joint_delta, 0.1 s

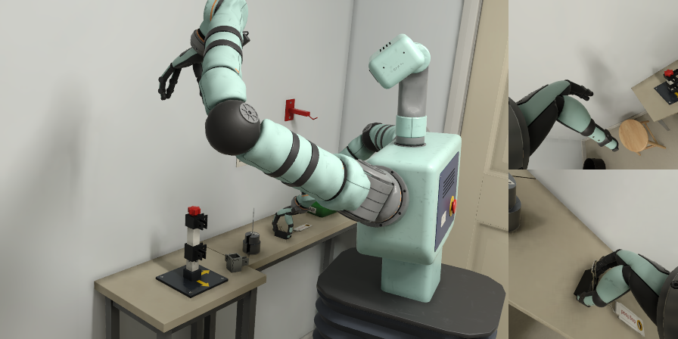R joints 61 71 -104 74 -150 17 -91, 513 -473 14, 1 8 -100, 96 -30 -2, 39, tips 13 13 104, 17 62 105, 4 68 105. L joints 112 78 -54 99 137 -126 93, 450 244 595, 0 0 -100, -100 0 0, 81, tips 13 10 103, 18 -89 104, 3 -89 105. Torso joints 287. Base. Camera -241 1282 826, 43 -85 -29, -88 -46 6

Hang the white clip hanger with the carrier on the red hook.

R509506494509507502496485t501515497i500492498m500491498 B500500500
